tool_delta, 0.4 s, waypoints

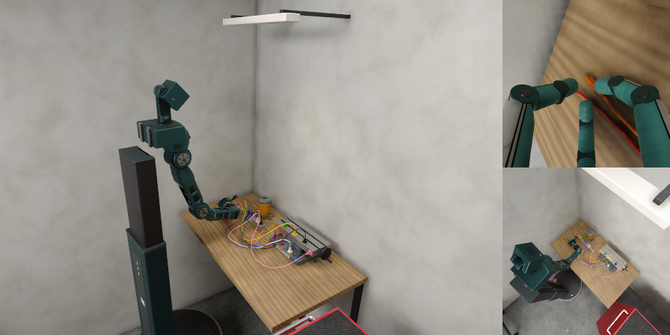R -185 1052 1859, -33 64 70, 27 77 -58, 24, tips 0 -20 152, 18 10 153, -17 10 153. Base. Camera 1940, 1 37 93, 100 -2 0

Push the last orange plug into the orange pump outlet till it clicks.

R502507522500497498501t500500500i501500500m499500501 B500500500
